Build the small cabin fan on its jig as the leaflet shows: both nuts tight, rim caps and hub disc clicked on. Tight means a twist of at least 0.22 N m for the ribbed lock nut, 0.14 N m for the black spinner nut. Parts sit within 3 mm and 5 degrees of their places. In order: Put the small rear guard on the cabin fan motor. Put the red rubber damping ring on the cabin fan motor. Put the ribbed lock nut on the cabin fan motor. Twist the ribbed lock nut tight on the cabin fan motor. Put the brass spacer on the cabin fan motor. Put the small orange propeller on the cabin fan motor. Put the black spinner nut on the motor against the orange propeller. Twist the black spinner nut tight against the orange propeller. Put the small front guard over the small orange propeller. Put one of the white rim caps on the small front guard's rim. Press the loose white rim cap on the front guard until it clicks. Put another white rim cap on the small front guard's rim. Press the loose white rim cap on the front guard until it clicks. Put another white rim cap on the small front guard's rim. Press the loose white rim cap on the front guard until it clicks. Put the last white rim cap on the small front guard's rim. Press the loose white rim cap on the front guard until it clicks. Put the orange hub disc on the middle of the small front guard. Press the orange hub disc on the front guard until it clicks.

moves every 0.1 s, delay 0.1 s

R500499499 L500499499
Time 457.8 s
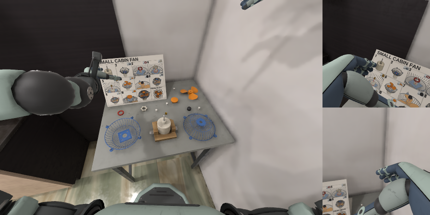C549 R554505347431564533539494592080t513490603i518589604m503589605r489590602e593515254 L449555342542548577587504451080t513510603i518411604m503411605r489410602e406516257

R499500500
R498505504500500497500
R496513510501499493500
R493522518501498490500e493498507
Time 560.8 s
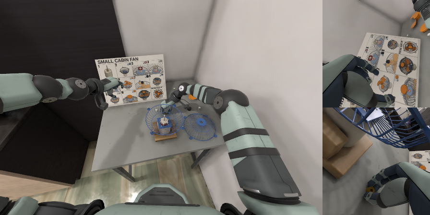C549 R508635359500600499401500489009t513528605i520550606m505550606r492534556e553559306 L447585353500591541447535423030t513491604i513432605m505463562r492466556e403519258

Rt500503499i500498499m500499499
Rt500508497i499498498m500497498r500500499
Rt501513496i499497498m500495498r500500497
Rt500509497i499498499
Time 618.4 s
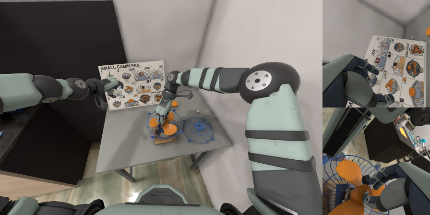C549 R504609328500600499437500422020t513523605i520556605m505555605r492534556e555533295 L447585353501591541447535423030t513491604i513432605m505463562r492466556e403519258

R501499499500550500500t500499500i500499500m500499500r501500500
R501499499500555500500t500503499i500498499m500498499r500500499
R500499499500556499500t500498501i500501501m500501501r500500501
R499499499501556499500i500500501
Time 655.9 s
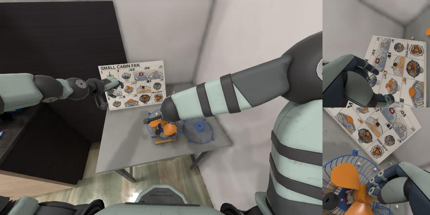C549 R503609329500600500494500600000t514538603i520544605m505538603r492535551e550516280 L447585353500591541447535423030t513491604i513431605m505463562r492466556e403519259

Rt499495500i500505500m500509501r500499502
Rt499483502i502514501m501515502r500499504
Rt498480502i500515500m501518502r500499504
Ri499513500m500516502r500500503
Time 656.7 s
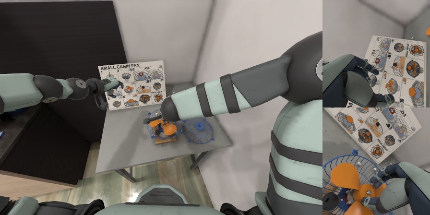C549 R503609329500600500494500600031t512518605i520561605m506562605r492534555e550516280 L447585353500591541447535423030t513491604i513431605m505463562r492466556e403519259

hold
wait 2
R501500499500494500500
R501500499500483500500
R502499499500469500500
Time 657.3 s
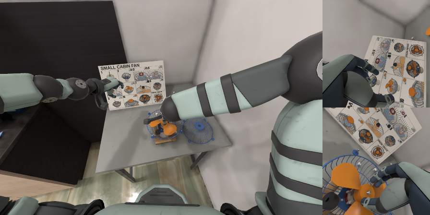C549 R503609329500600500491500600031t512518605i519561605m506561605r492534555e551516280 L447585353501591541447535423030t513491604i513431605m505463562r492466556e403519259

R502499498500456501500
R502499498500447501500
R502499499500443501500e547526511
R501499500500443500500
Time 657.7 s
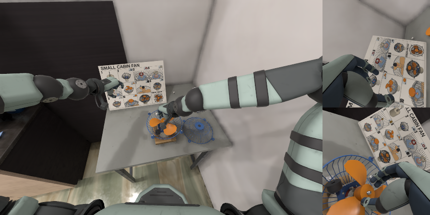C549 R503609328501600500430500571031t512518605i519561605m505561605r492534555e574523283 L447585353500591541447535423030t513491604i513431605m505463562r492466556e403519259

R500499499500443500500
R500499498500442500500
R501499498500442501500
R501500499500442501500
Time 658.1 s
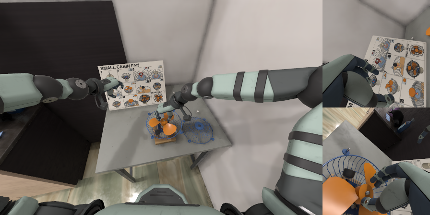C549 R503609328501600500400501506031t512518605i519561605m505561605r492534555e576528287 L447585353500591541447535423030t513491604i513431605m505463562r492466556e402519259

R501500499500443500500
R501500498499448500500
R501499497499459499500
R501499498500473500500
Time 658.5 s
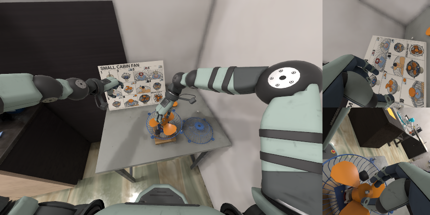C549 R504609328500600500427501432031t512518605i519561605m505561605r492534555e560533294 L447585353500591541447535423030t513491604i513431605m505463562r492466556e403519258

R502499498500487500500
hold
hold
hold
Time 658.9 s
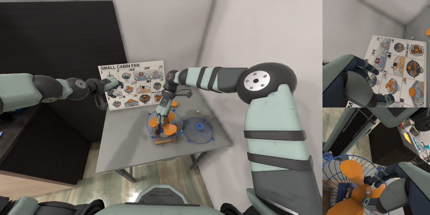C549 R504609328501600500447500415031t512518605i519561605m505561605r492534555e554534296 L447585353500591541447535423030t513491604i513431605m505463562r492466556e403519259

R500500499500501500500t500505500i500497500m500497500
Rt500507500i500495500m500495500
R501499499500501500500
Rt500506500i500495500m500495500
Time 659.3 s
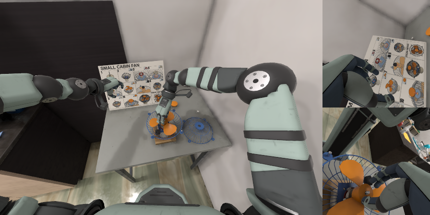C549 R504609328501600500446500416023t512522605i519558605m505558605r492534555e554534296 L447585353500591541447535423030t513491604i513431605m505463562r492466556e403519259

Rt500505500i500495500m500495500
Rt500505500i500495500
R501500499t500506500i500495500m500495500
Rt500506500i500495500m500495500
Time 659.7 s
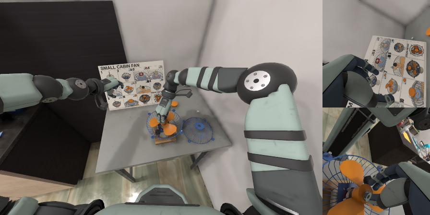C549 R504609328501600500445500416013t512528605i520553605m505553605r492534555e554534296 L447585353500591541447535423030t513491604i513432605m505463562r492466556e403519259

Rt500506500i500495500m500495500
Ri500494500m500495500
R501499498500502500500t500501499i500494500m500495500
R500499498500511500500t500500499i500494500m500495500
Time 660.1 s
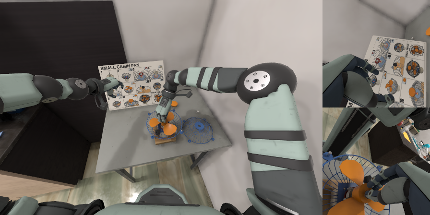C549 R504609328501600500445500416001t512533605i520546606m505547605r492534555e554534295 L447585353500591541447535423030t513491604i513431605m505463562r492466556e403519259

R500500498501521500500t501506498i500498499m500499499
R501500498501527500500t501512497i499498498m500499498r500500499
R501499498500529500500r500500498e528499496
R500499499500529501500
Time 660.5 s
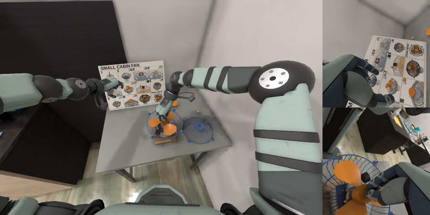C549 R504609328501600501426501433000t512534605i519543605m505544604r492534555e561532294 L447585353500591541447535423030t513491604i513431605m505463562r492466556e403519258

R500500499500528501500t501508497i500497499m499498499r500500498
R500500499500528500500t501509497
R500500499500528500500i499496499m499497499r500500498
R500500499500528500500t502510496i499496499m500496499
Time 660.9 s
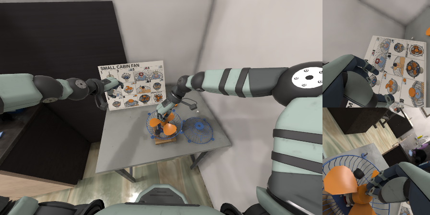C549 R504609328501600500405501469000t512538604i520544605m505545604r492534553e571531291 L447585353500591541447535423030t513491604i513431605m505463562r492466556e402519259

R500500499500528500500t502511495i499495498m500496498
R500500499500528500500t502512495i499495498m500495498r500501499
R500500499501528500500t502513494i498494497r500501499
R499500499501528500500t502514494m500495498
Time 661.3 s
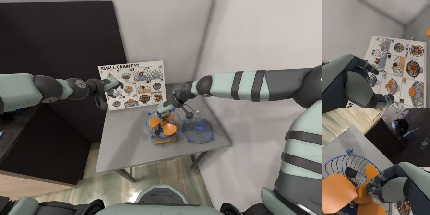C549 R504609328501600500401501511000t512539604i520543605m505544604r492534551e577529287 L447585353500591541447535423030t513491604i513431605m505463562r492466556e402519259

R499500499500529500500t503515493i498494497m500494497r500500499
R499500499500529500500t503516493i499493497r500500499
R499500499500528500500t503517492r500500499
R499500499500528500500t503518491i498493497m499493496
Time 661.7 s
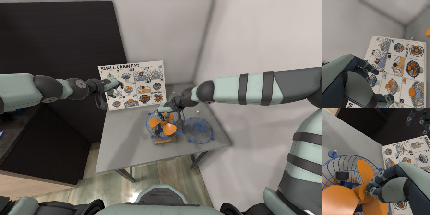C549 R504609328501600500414501550000t512539603i519543604m506544604r492535550e577526284 L446585353500591541447535423030t513491604i513431605m505463562r492466556e402519259

R499500499500528500500t503519491i497493497r500500499
R499500499501528500500t503520490i497492496m499492495
R499500499501529500500r500501499e473491498
R499500500500529500500t504521489i498490495m499491495r500501499
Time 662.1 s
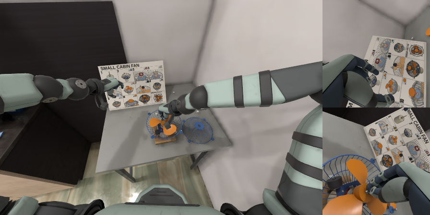C549 R504609328500600500445500584000t512540603i519542604m505544604r492535549e567520282 L447585353500591541447535423030t513491604i513431605m505463562r492466556e402519259

R499500500500528500500t504522488
R499500500500528499500t504523487m500491495r500500499
R499500500500527499500t505523487i497491495m501491495r500500499
R499500501500518500500
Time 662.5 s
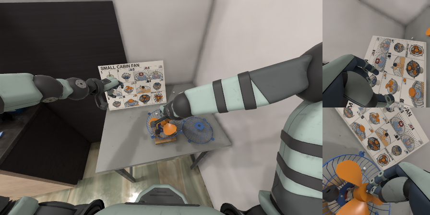C549 R504609329500600500479500598000t511541603i520541604m504543603r492536548e556517281 L447585353500591541447535423030t513491604i513431605m505463562r492466556e403519259

Rt504521488m498492495
Rt503516492i500491496m498494497
Rt502511495i501493497m499497498r500500501
R501500499500500500500t503508497i501494498m501497499
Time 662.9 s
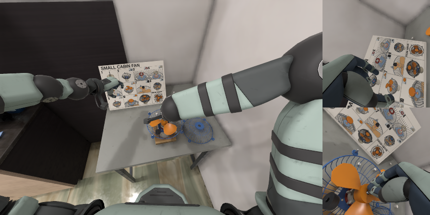C549 R504608329500600500494500600000t511542602i517544604m504543603r492536547e551516280 L447585353500591541447535423030t513491604i513432605m505463562r492466556e403519259

Rt502509496r500499502
Rt502510496i498494498m500495498
Rt501507497i498495498m500497498
R501499499t501501499i499498499m500499499r500500501
Rr500500502
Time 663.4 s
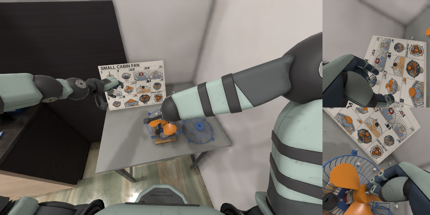C549 R504608329500600501495499600000t513542603i520544605m505544604r492535549e551516280 L447585353500591541447535423030t513491604i513431605m505463562r492466556e403519259

Rm500499500
Rt501504499i499497499m500498500
Rt501505498m500498499
Rt501502499i499499499m500500499r500499501
Rt500491501i500506500m500507500r500499502
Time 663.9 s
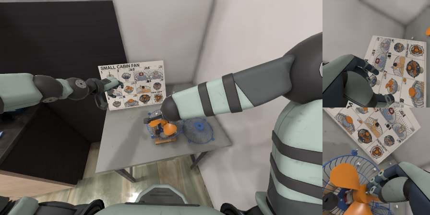C549 R504608329500600500494500600000t513541603i520545605m505544604r492535551e551516280 L447585353500591541447535423030t513491604i513431605m505463562r492466556e403519259

Rt500481502i502514501m500512501r500499504
Rt501480502i502515501m500513501
Rt500483501i500511500m500511501
hold
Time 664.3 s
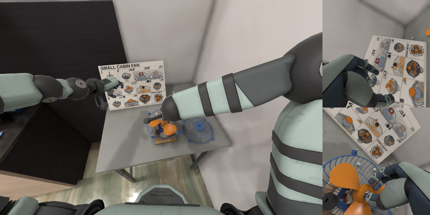C549 R504608329500600500494500600024t513522605i521559606m505558605r492534555e551516280 L447585353500591541447535423030t513491604i513431605m505463562r492466556e403519259

hold
hold
hold
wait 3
R501500499500493500500
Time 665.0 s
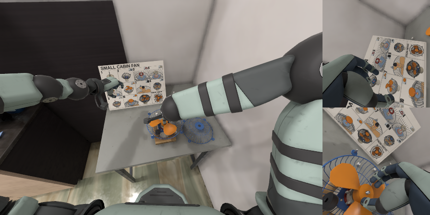C549 R504608329500600500494500600031t513518604i520561605m505561605r492534555e551516280 L447585353500591541447535423030t513491604i513432605m505463562r492466556e403519259

R500501499500481500500
R501501498500467500500
R502500498500455500500
R502499499500447500500
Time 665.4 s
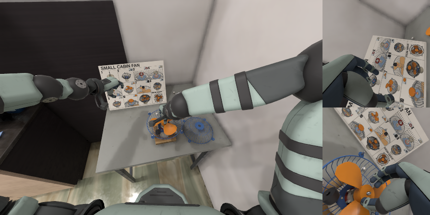C549 R504609329501600500469500595031t513518604i520561605m505561605r492534555e560517281 L447585353501591541447535423030t513491604i513431605m505463562r492466556e403519259

R502499499500443501500
R501499499500442501500
R501499499500442500500e510522515
R500499499500443500500
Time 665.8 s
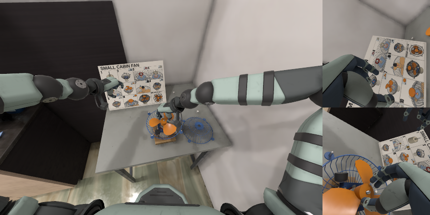C549 R503609328501600500410501544031t513518604i520561605m505561605r492534555e577526284 L446585353500591541447535423030t513491604i513431605m505463562r492466556e402519259

R500499499499443501500
R501500498499442500500
R502500498500442500500
R501499498500449500500
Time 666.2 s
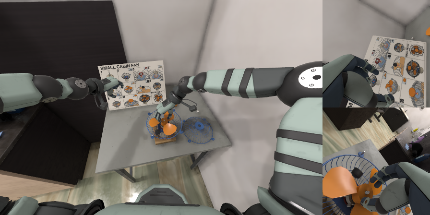C549 R504609328501600500407501463031t513517604i520561605m505561605r492534555e569531292 L447585353500591541447535423030t513491604i513431605m505463562r492466556e403519259

R501499498500460500500
R501500498499475500500
R502500498499489500500
hold
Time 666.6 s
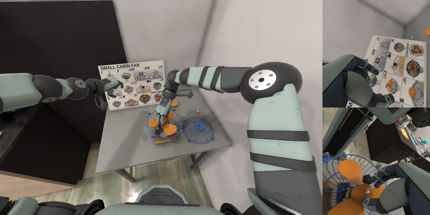C549 R504609328500600500444500417031t513517604i520561605m505561605r492534555e555534295 L447585353500591541447535423030t513491604i513431605m505463562r492466556e403519258

hold
hold
Rt500504500i500497500m500496500
R500499499501501500500t500506500i500496500m500495500
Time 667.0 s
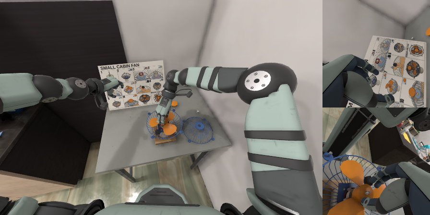C549 R504609328500600500446500416031t513517604i520561605m505561605r492534555e554534296 L447585353500591541447535423030t513491604i513431605m505463562r492466556e403519258

Ri500496500m500495500
Rt500505500i500496500m500495500
Rt500504500i500496500m500495500
Rt500504500i500496500m500495500
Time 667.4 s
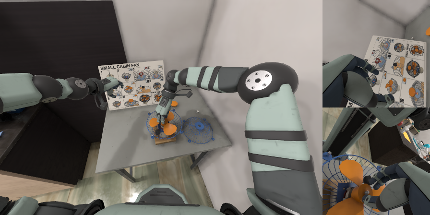C549 R504608328501600501446501416020t513523604i520556605m505555605r492534555e554534295 L447585353500591541447535423030t513491604i513431605m505463562r492466556e403519258

R501500499t500504500i500495500m500495500
Rt500504500i500496500m500495500
Rt500504500i500495500m500495500
Rt500504500i500495500m500495500
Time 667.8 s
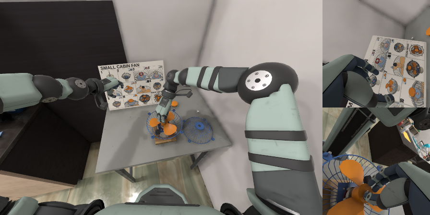C549 R504609328501600501445501416010t513528605i520551605m505549605r492534555e554534295 L447585353500591541447535423030t513491604i513431605m505463562r492466556e403519258

Rt500505500i500495500m500495500
R501499499500502500500t500505500i500495500m500495500
R501499499500511500500t500505500i500495500
R501499498500521500500t500503499i499499500m500499499
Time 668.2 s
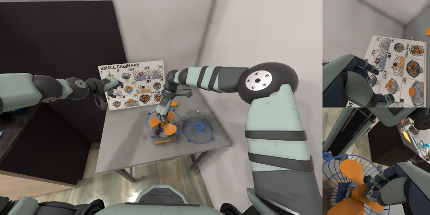C549 R504609328501600500445501417000t513532605i520546605m505543606r492534555e554534295 L447585353500591541447535423030t513491604i513431605m505463562r492466556e403519258

R501499498500527500500t500506497i499498498m500498498r500500499
R501500498500528500500t500508497i499498499m500496498r500500498
R500500499500528500500t500509497i499496499
R500499499500529500500t501509497i499495499m500496498r500500498e525499494
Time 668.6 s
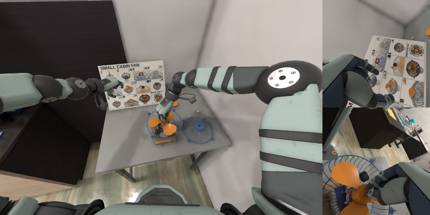C549 R504609328501600500416501445000t513536604i520543605m505541605r492534554e566531293 L447585353500591541447535423030t513491604i513432605m505463562r492466556e403519258

R500499499501529500500t501510497m500495498r500501498
R501500499501528500500t501511496i499494498m499495497
R501500499500528501500t501512495r500501498
R501500499500528501500t501512495i498493497m499494497
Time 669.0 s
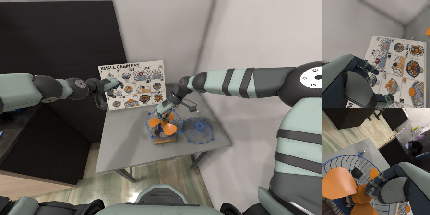C549 R504609328501600500402501480000t513537604i520543605m505541605r492535552e573530290 L447585353500591541447535423030t513491604i513431605m505463562r492466556e403519259

R500500499500528500500t501513495m500494497
R500500499500528500500t501507497i499496498m500496498
R500500499500528500500t501508497
R500500499500528500500t500507497m500497498
